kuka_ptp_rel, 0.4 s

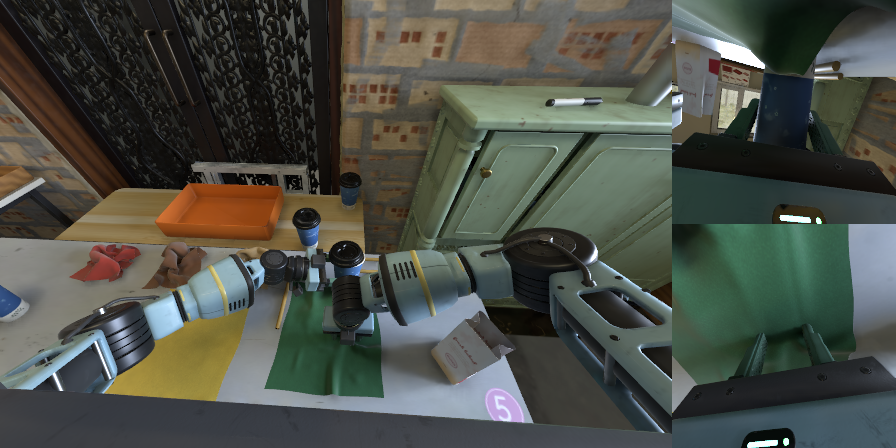R joints 95 12 -114 99 69 -67 96, 368 -12 13, 2 0 -100, -1 -100 0, 50. L joints 64 27 -72 75 138 -32 86, 523 -11 79, 18 -95 -26, 98 19 -2, 65. Torso joints 460. Base. Head 3 45. Camera 161 4 629, 71 4 -71, 5 -100 0

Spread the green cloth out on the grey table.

R: GRIP(50.3)
L: PTP_REL {A1 -1.55, A2 2.80, A3 -2.85, A4 8.75, A5 -2.62, A6 17.52, A7 5.97}
L: GRIP(58.8)
